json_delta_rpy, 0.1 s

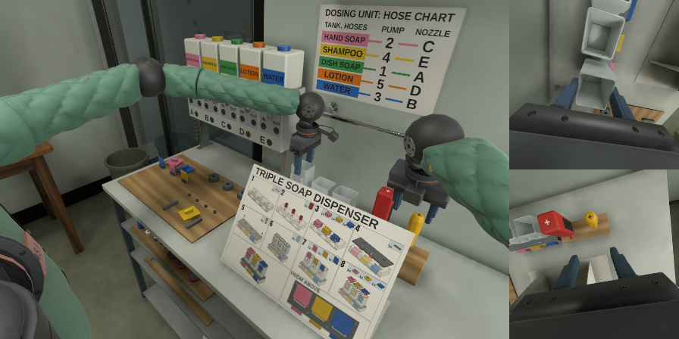R 766 -371 258, 33 1 -94, 1 -100 -1, 57. L 879 -9 172, 0 0 -100, -100 -1 0, 55. Base. Camera 163 -458 669, 62 58 -52, 68 -73 0

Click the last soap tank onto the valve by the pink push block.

{"left": {"position": {"x": 0.3, "y": -1.2, "z": -5.2}, "grip": 0.41}}
